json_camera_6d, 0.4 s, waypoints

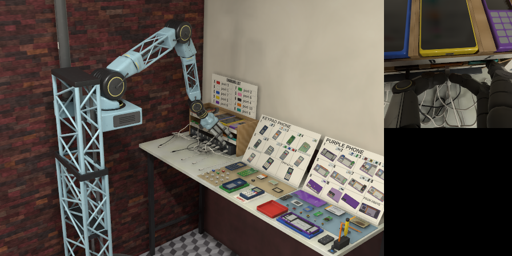R 164 43 2703, 52 66 54, 50 27 -82, 4, tips 0 -16 157, 30 95 177, 0 12 161, -30 95 176. Camera 1063, 1 -94 -34
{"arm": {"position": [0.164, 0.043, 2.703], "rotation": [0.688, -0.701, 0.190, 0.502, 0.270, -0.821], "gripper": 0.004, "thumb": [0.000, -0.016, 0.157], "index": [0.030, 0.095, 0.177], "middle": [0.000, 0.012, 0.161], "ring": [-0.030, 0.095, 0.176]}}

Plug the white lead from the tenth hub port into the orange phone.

{"arm": {"position": [0.165, 0.041, 2.703], "rotation": [0.688, -0.701, 0.190, 0.503, 0.270, -0.821], "gripper": 0.000, "thumb": [0.000, -0.011, 0.154], "index": [0.030, 0.095, 0.177], "middle": [0.000, 0.005, 0.157], "ring": [-0.030, 0.094, 0.176]}}
